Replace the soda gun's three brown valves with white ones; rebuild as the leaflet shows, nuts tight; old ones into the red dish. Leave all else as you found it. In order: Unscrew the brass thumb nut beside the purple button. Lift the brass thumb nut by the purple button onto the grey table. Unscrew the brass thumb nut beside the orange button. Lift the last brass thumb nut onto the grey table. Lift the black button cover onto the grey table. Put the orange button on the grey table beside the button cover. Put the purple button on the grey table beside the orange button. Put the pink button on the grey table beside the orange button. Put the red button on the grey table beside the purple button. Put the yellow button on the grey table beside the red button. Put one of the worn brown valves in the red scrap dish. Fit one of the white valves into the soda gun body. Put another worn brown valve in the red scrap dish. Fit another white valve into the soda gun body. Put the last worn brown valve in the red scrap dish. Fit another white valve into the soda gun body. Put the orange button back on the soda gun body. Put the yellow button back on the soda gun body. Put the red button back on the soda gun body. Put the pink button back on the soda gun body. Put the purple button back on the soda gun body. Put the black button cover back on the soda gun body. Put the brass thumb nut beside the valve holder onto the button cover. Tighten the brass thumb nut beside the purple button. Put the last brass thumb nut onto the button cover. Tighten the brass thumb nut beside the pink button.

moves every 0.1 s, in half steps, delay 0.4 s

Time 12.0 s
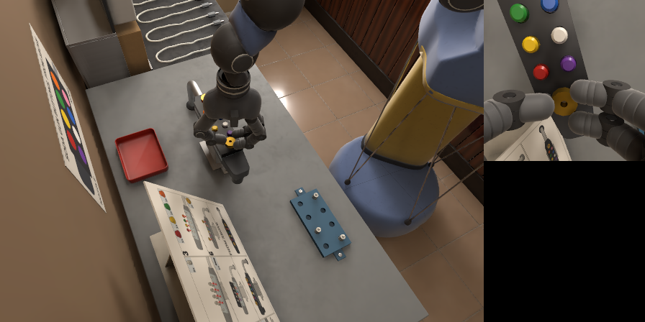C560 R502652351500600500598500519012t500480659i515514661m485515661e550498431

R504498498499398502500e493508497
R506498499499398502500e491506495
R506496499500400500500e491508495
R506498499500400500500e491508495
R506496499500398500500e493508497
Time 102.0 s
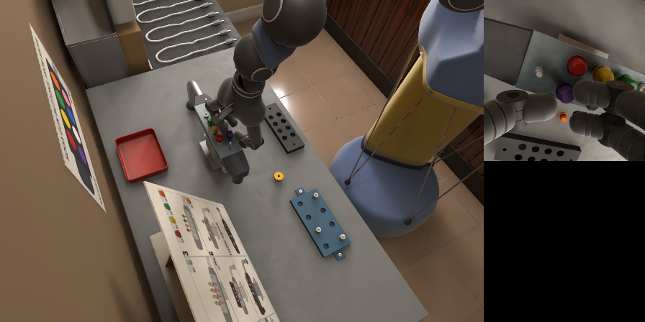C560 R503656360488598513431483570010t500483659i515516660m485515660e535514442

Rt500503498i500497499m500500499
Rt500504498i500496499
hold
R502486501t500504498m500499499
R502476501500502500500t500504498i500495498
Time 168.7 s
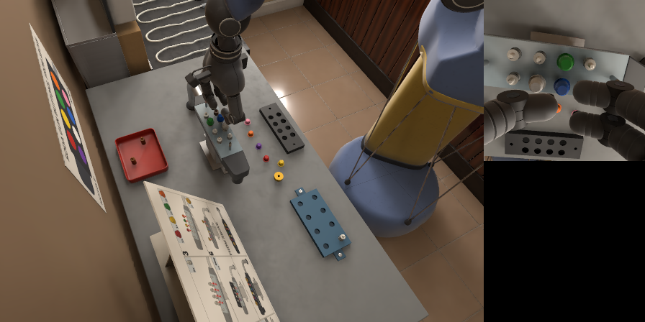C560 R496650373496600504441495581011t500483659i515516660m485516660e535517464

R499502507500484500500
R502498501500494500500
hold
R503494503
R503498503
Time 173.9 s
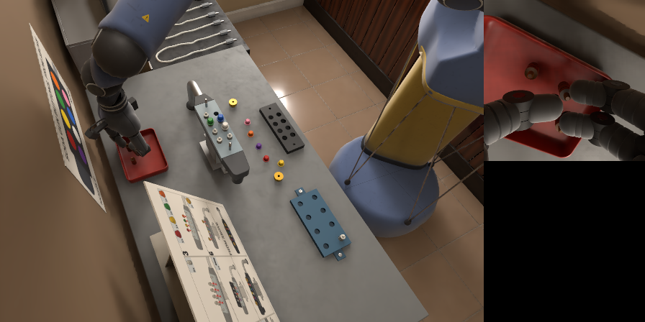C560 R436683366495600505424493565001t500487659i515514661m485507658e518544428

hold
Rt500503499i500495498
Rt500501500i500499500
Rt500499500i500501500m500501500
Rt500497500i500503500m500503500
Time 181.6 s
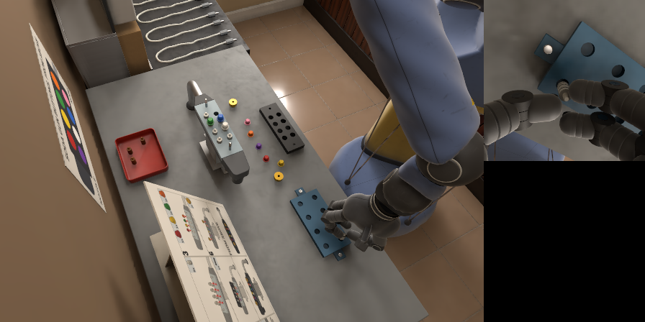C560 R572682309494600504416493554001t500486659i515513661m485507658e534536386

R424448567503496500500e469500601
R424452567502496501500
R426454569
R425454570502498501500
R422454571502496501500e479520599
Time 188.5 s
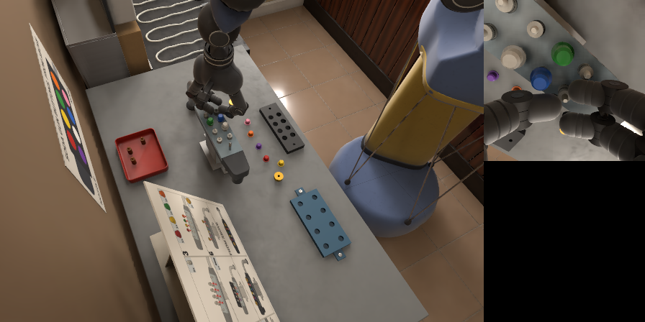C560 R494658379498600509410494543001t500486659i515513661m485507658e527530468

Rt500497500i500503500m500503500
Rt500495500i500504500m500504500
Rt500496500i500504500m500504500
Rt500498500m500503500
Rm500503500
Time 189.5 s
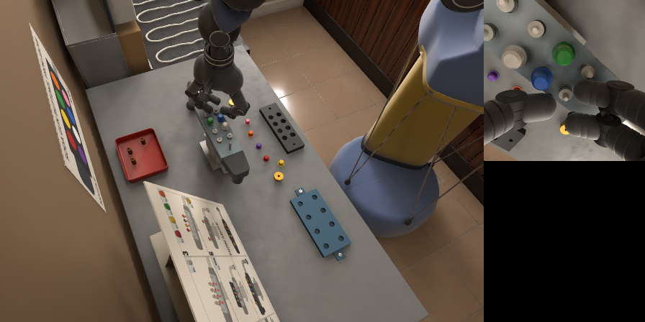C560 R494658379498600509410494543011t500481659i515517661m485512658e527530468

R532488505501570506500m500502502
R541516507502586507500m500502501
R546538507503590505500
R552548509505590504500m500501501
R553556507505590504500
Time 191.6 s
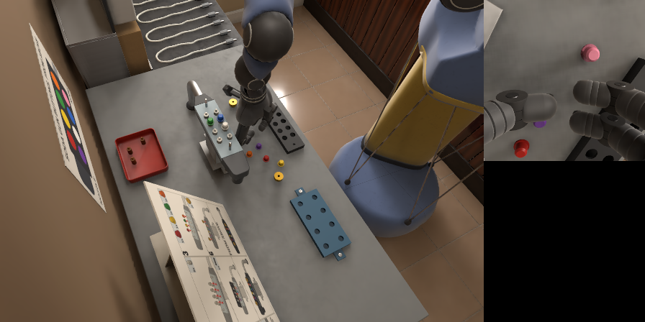C560 R519684382510598514557483580012t500482658i515517660m485516660e518548467

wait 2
R503482503
R503468503500504500500
R507462501500524500500
R511470499500546500500e509488518
R515484497500568500500e509490520
R519492495500584500500e502516533
R518500491501594498500e491548549
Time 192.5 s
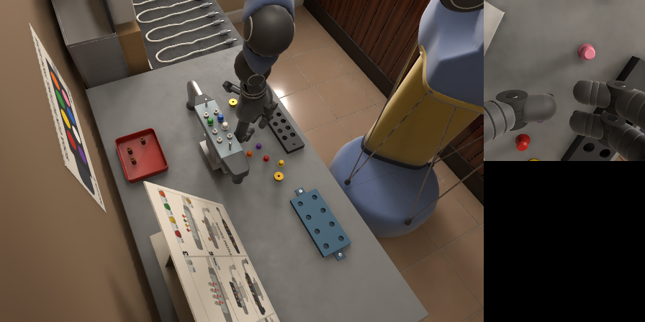C560 R519680382511599513560483578012t500482658i515517660m485516660e519546468

R511504486500598500500e488562550
R506506479500600500500e490558544
R500508474498600499500e493550533
R491508470500600500500e492548529
R482510465500600500500e489552520
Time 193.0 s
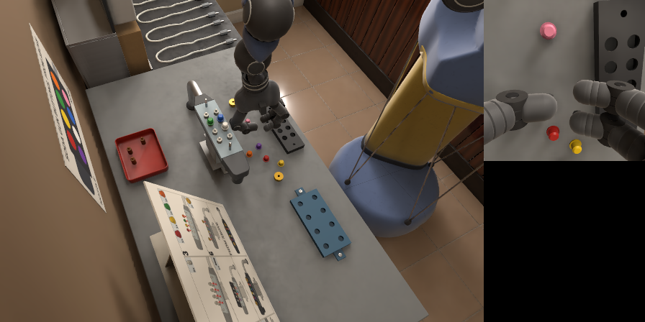C560 R523678380517598504596483522012t500482658i515517660m485516660e520548476

R476510463500598500500e488550511
R472512464500586500500e488544506
R476510470499570502500
R481508476499552502500
R487504484499532502500
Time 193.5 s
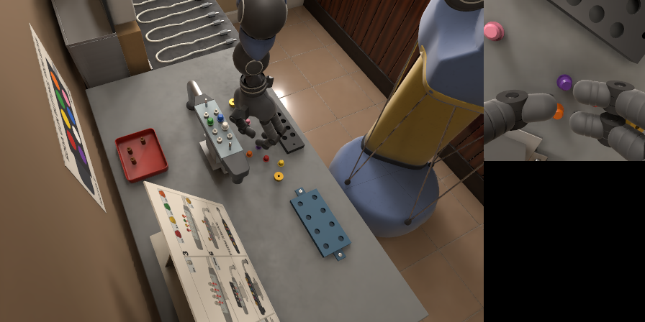C560 R520681372514599490576483438012t500482658i515517660m485516660e517562485

R495500493499516502500
hold
hold
hold
R503512500500498500500
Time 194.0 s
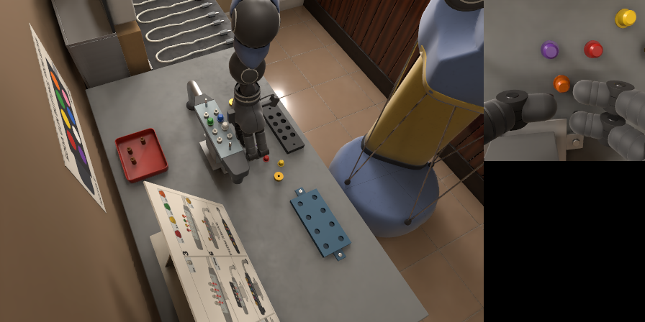C560 R514684366507599484538483409012t500482658i515517660m485516660e515571484

R504524498
R504526498
R503516500
R503508500
hold
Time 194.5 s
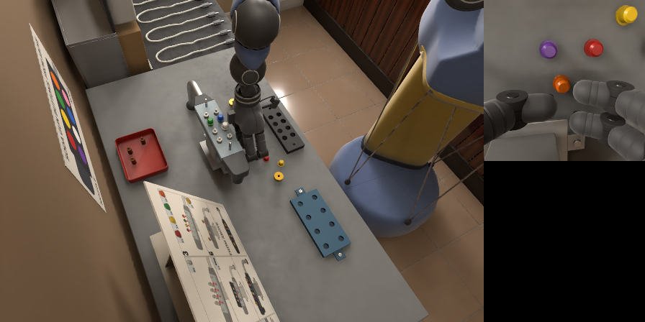C560 R514687366507599484538483409012t500482658i515517660m485516660e514573484

hold
R503496503
hold
hold
Rt500504500i500495500m500495500
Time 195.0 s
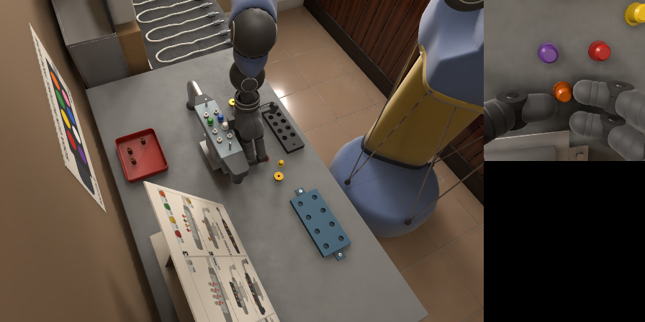C560 R514690365507599484538483409012t500482658i515517660m485516660e514575483

Rt500505500
Ri500495500m500495500
Rt500499500i500499499m500494499
Rt500500499i500498498m500499499
Rt500502498i500497498m500499499
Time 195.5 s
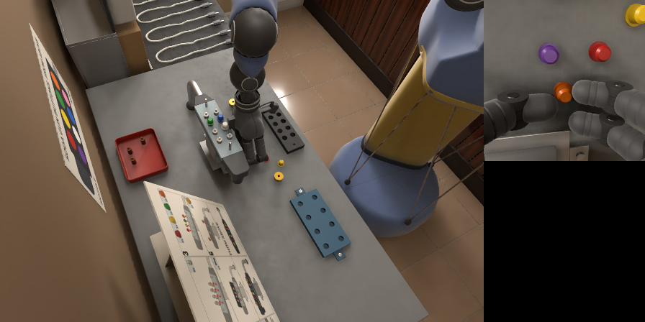C560 R514690365507599484538483409008t500484658i515515660m485514660e514575483

Rt500505497i500496498m500499498
hold
R503494500i500495498m500498499
R503484500
R502470501
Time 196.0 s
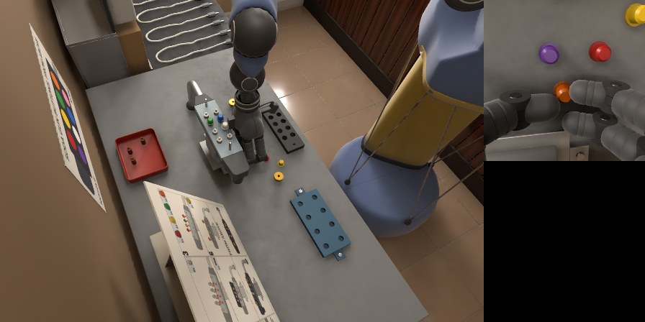C560 R514690366507599484538483409004t500485658i515513660m485509659e514575483

R502448501500498500500
R502426504500494500500
R501406511500490500500
R496396517500488500500
R487390523498484499500
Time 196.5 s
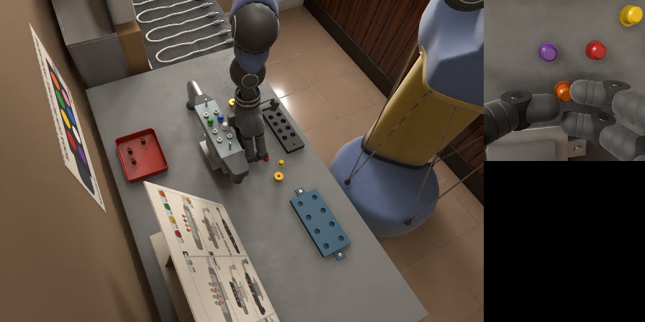C560 R514686366507599484538483409002t500486658i515514661m485507658e514573484

R473394527501480498500
R447410527501474498500e526436506
R427430520501472498500
R409454511500474500500
R405476503500476500500
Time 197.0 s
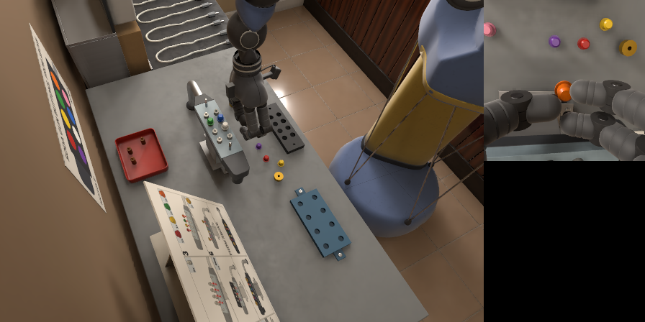C560 R511659370508598484549482415002t500486658i515514661m485507658e522555490

R422498498500482500500e498466452
R441510496502486501500e504458451
R468514498e501476467
R490518500t500504499i500493497e494502488
R500510503
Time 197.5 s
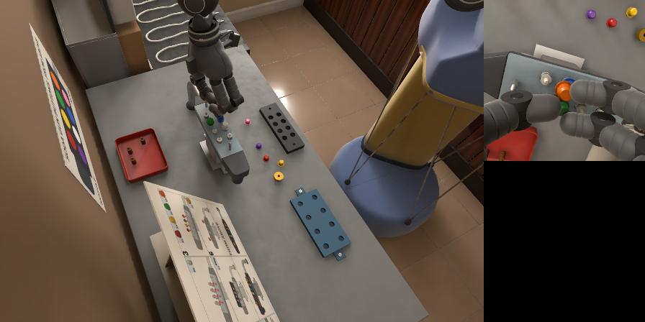C560 R491649372513598486566481427002t500486658i515514661m485507658e524546485

R503502503499500502500
hold
R504496501499500502500
hold
hold
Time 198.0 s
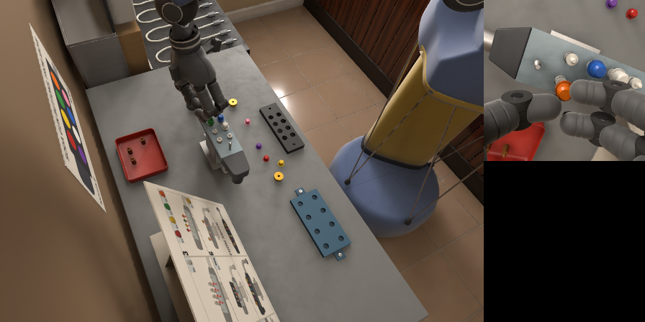C560 R485653372513598488569482430002t500486659i515514661m485507658e524540479

R502498501502500501500
R503500500511500506500
R504500498518502512500
R505500497518502512500
R504500501512500507500
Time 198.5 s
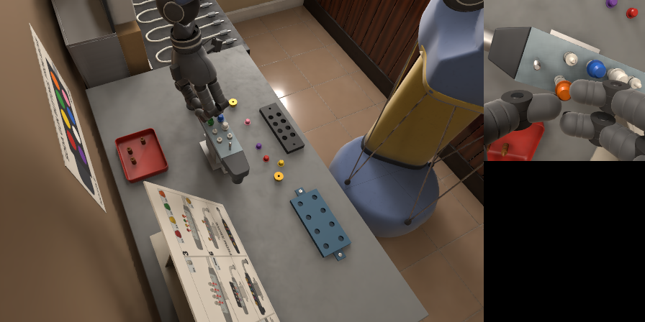C560 R485653372513598487569482430002t500486659i515514661m485507658e524540479

R502502504
R500496503500500500500
R502494501
hold
hold
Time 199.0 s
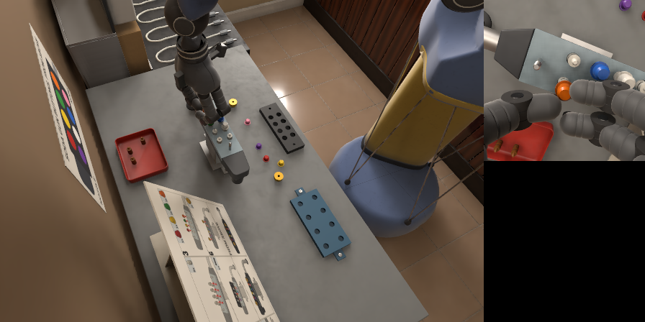C560 R485654372505600499570496428002t500486659i515514661m485507658e525534469

hold
hold
hold
R504494501
R506494502
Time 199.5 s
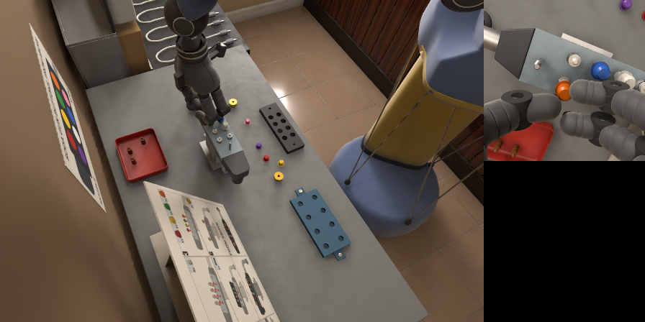C560 R485654372506600499570495428002t500486659i515514661m485507658e525533469

hold
R503500503
R502502501
R502504501
R502504501
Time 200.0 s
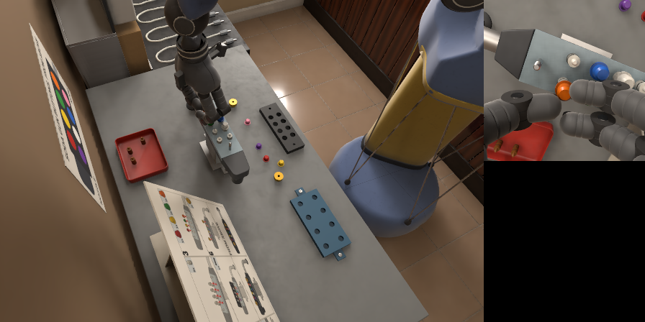C560 R485653372506600499569495428002t500486659i515514661m485507658e525533469

R504504501
R504502501
hold
hold
hold
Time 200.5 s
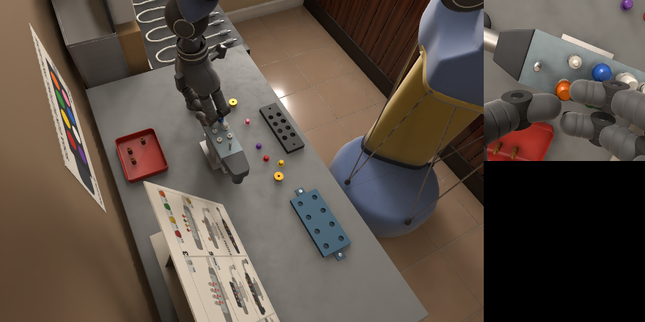C560 R485655372506600499569495428002t500486659i515514661m485507658e525534469

hold
Rt500503498i500496498m500499500
Rt500501500i500499500m500499500
Rt500498500i500501500m500502500
Rt500497500i500503500m500504500
Rt500496500i500504500m500505500
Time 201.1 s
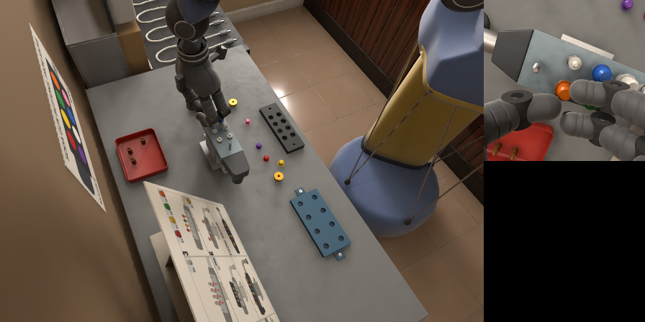C560 R485655372506600499569495428002t500486659i515514661m485507658e524534469

Rt500498500i500502500m500506501
Rm500505502
Ri500500499m500504501
R502490501m500503501
R502476501
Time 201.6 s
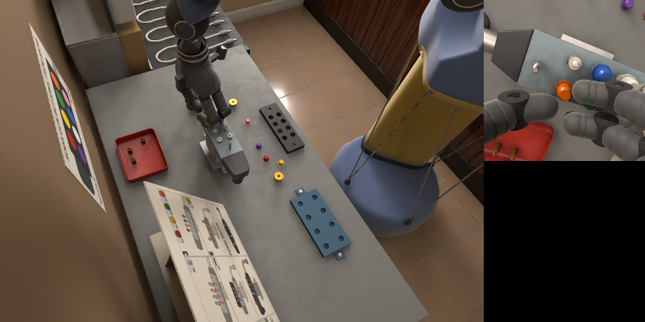C560 R485655372506600499569495428008t500483659i515516661m485510658e524534469

R509466502500496500500
R524462502500486500500
R548472501498476499500i500499500
R578492499500468497500
R599512496499464494500
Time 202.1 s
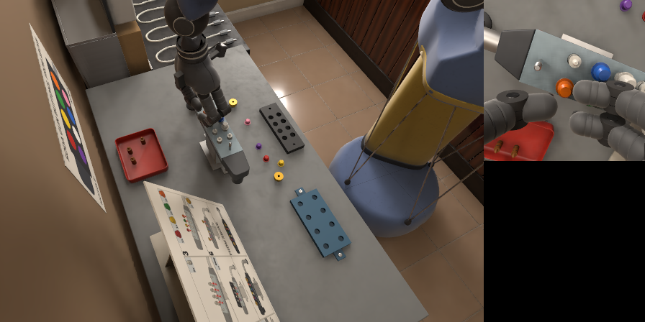C560 R485653372506600499570495428011t500482659i515516660m485516660e525534469

R607524492499462494500
R608534487499460494500
R605540482499460494500
R600548476499458494500
R594554471501458493500e484508443
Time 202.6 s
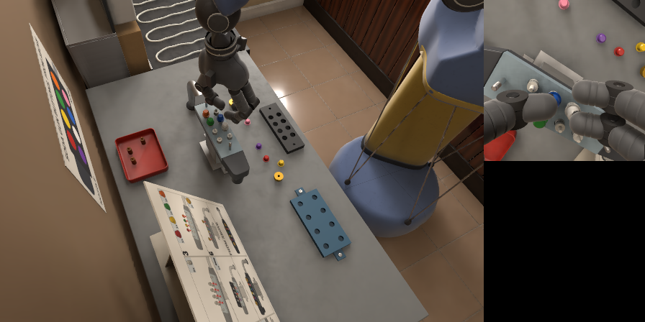C560 R502651371508600500585493448011t500482659i515516660m485516660e528530472

R586562467501458493500
R570566464501462496500e489500416
R555568465501464496500e491500410
R538566469499470494500e492508418
R523560475498478496500e487522440
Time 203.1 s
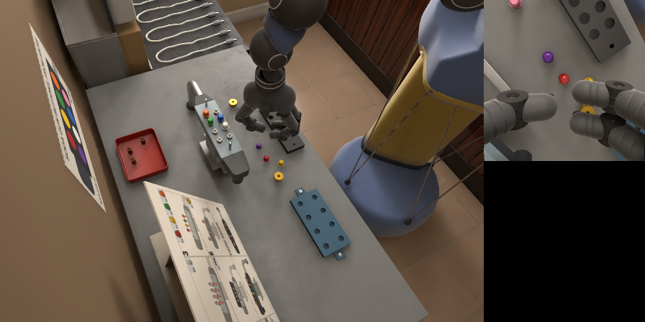C560 R527663365511599505598490483011t500482659i515516660m485516660e525531464

R511546486497488497500
R504530495
R503514500
hold
hold
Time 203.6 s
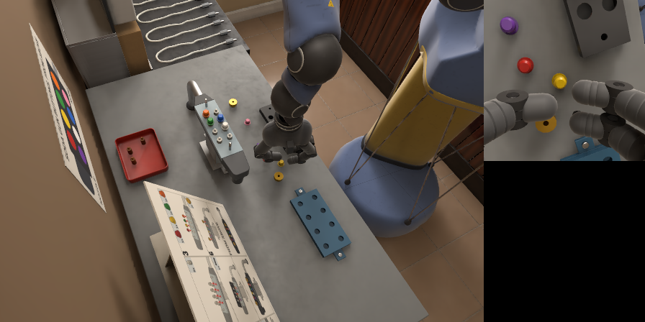C560 R538681357513599509599486509011t500482659i515516660m485516660e524531441

hold
R502510504
R501524506
R501528506
R500520503500498500500
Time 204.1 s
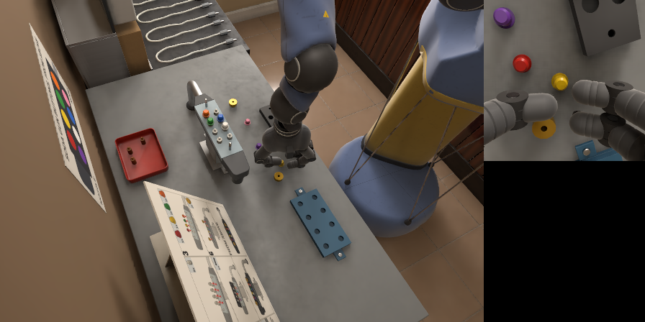C560 R538684357513599508599486510011t500482659i515516660m485516660e522533439

hold
hold
hold
hold
R502498501t500505500i500496500m500496501
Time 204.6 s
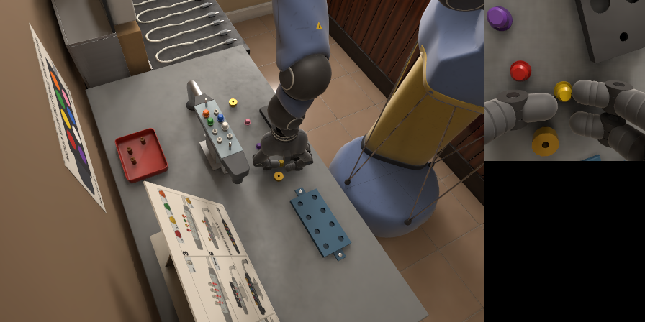C560 R538690358513599509598486511011t500482659i515516660m485516660e521536438

Ri500495500
Rt500505500i500495500m500495500
Rt500499499i500499499m500494499
Rt500499499m500494500
Rt500502498i500497498m500499499
Rt500505498i500497499m500500499
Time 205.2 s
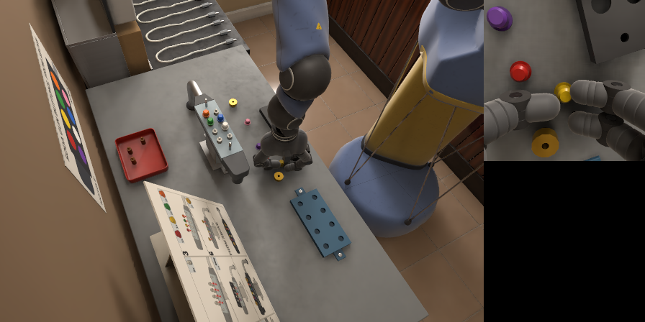C560 R538690358513599508598486511006t500485659i515514661m485513661e521536438

Rt500506497i500496498m500500498
Ri500495498
R503486500i500494497m500499499
R503470500
R502448501500504500500i500493497
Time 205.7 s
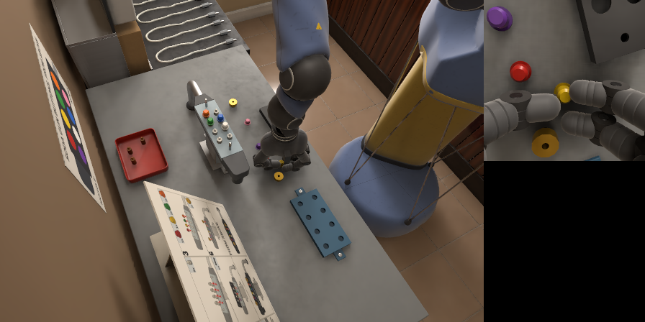C560 R538690358513599509598486511003t500485659i515513660m485508659e521536438

R496430502502508501500
R483412505502516501500
R469404503500522500500
R453404503500526500500
R439410505500530500500
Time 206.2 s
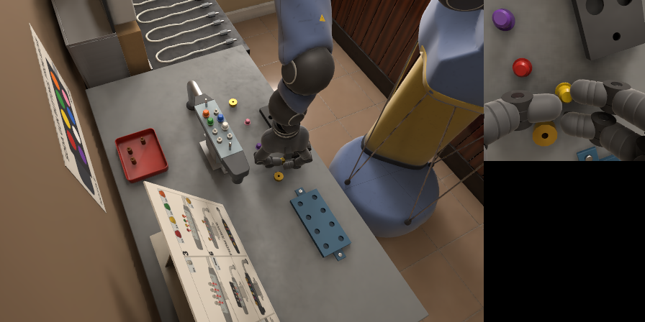C560 R538684358513599508598486510002t500486658i515514661m485508658e522534440

R424422505502536501500
R414432505503540500500
R405446505503542500500
R402458506502542501500
R404472507500540503500
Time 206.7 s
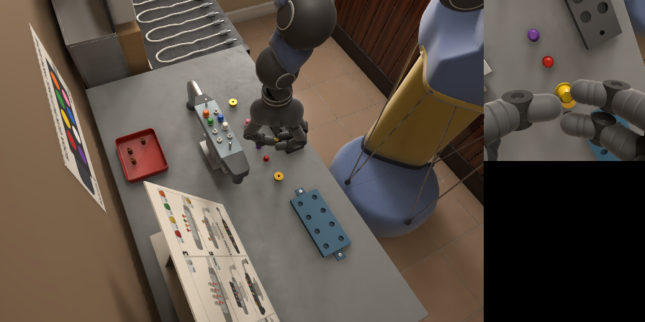C560 R528661358514599505599486490002t500486658i515514661m485508658e526527454

R408484508500540503500
R427498505500534500500
R448510504502526501500
R472518503500514503500
R493518502
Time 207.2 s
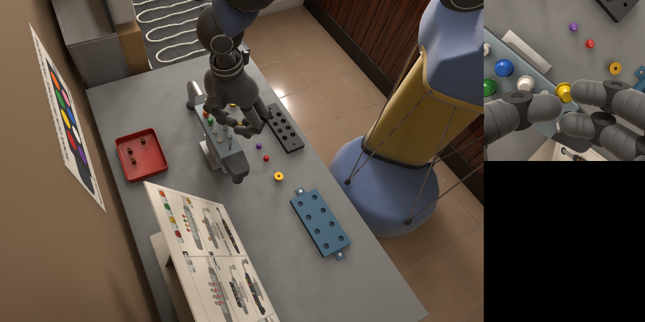C560 R504649359516599500588486455002t500486658i515514661m485508658e527527460

R503510503
hold
hold
hold
R502500501498500499500
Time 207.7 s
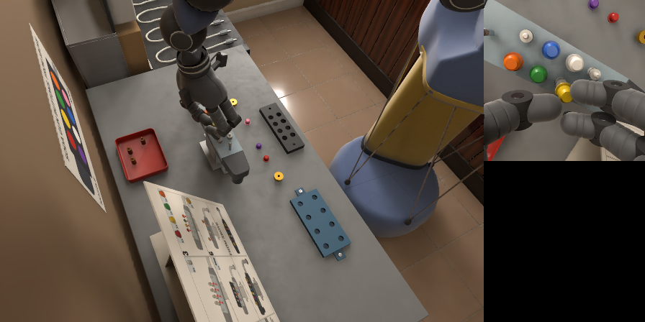C560 R491652360515599497578486439002t500486658i515514661m485508658e524532460

R502502501498500496500
R503504503t500504499i500492496
R503504503497500497500
R503502503
R502502501
R503504500
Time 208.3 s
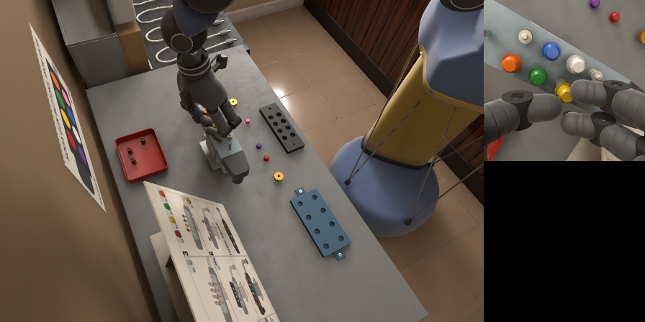C560 R491653360516599496578485439002t500486658i515514661m485508658e524533460

R503506500
R503504503
R503496503
hold
hold
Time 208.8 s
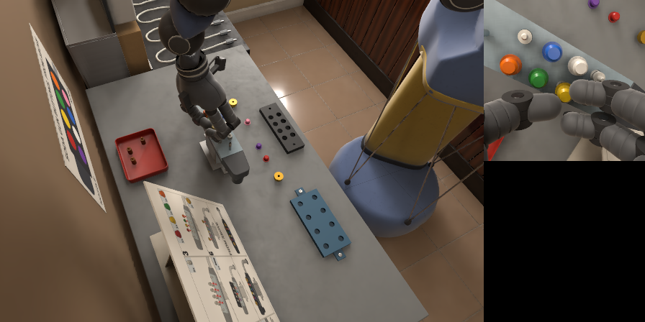C560 R491655360517598495578483439002t500486660i515513661m485508658e523535461

hold
hold
hold
Ri500494496
Rt500502499i500497499
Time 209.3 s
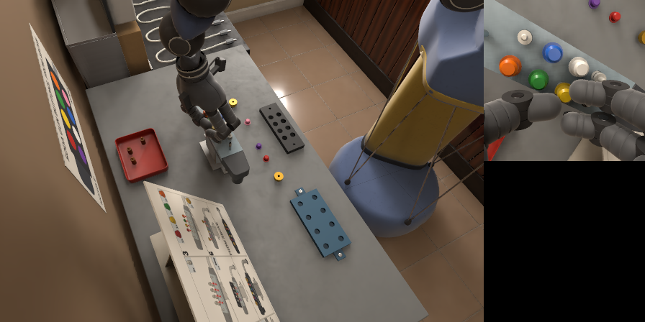C560 R491655360517598495578483439002t500486660i515513661m485508658e523535461

Rt500499500i500501500
Rt500498500i500502500m500502500
Rt500496500i500503500m500504500
Rt500496500i500504500m500506501
Rt500498499i500502499m500506501
Ri500500499
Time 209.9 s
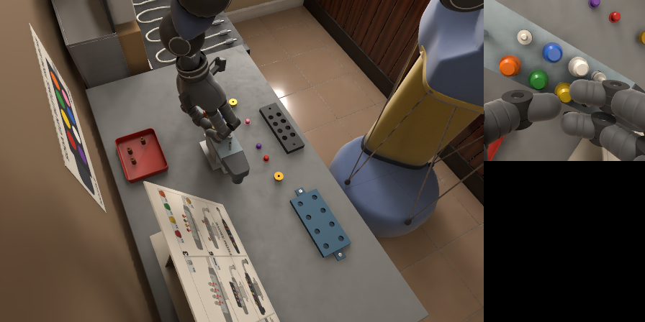C560 R491655360517598495578483439002t500486660i515513661m485508658e523535461

Rm500503501
R502486501
R503472503t500501500
R512458504500498500500
R528450507502492501500
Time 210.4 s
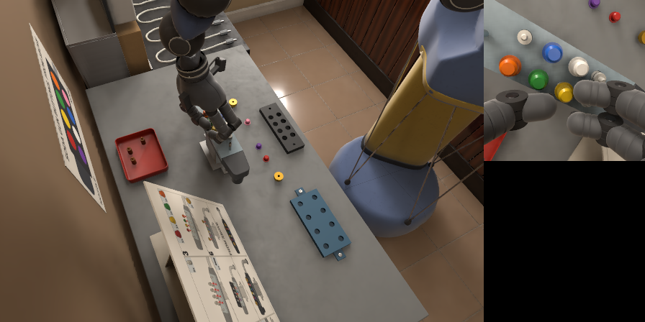C560 R491655360517598495578483439011t500482659i515517660m485514659e523535461

R555464511500486503500
R585486515497480503500
R601516518497476503500
R604536515497474503500
R593558506499474502500
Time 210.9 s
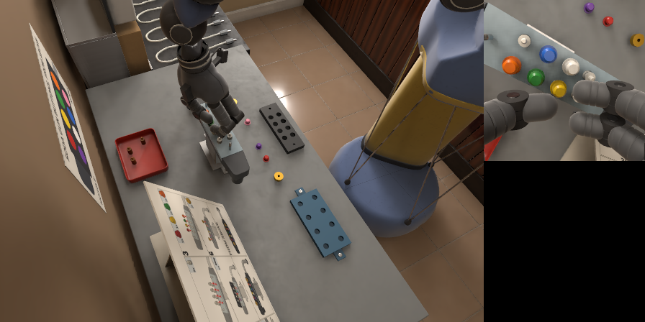C560 R494647361517598496580484442011t500483659i515516660m485515660e526530464

R584574499497474500500
R563586492497476500500
R544594490496480502500
R529592490496484502500
R515582494497488500500
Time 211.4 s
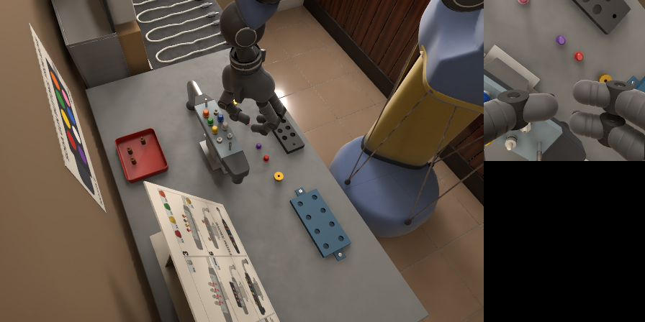C560 R517654364514599497590486459011t500483659i515516660m485515660e525533470

R505562497
R503542497
R503522500
R503506503499500502500
hold
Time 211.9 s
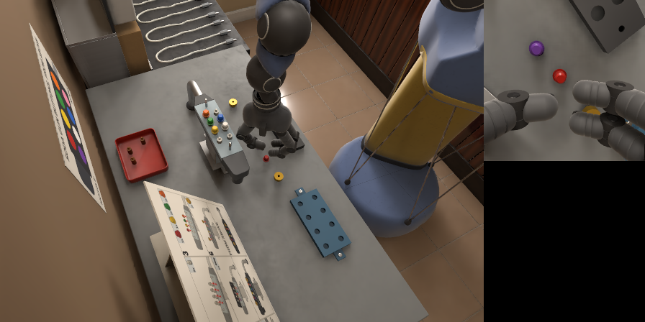C560 R527678362514599498596486475011t500483659i515516660m485516660e519543462

hold
R504510498
R504524498
R504526501497500500500
R503518503e496514499
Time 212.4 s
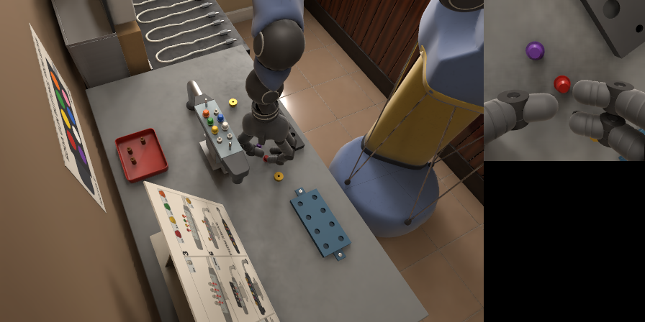C560 R527684361514599497596486476011t500483659i515516660m485516660e517546461

R503508503e498506496
Re498504496
hold
hold
Rt500504500i500496500m500496501
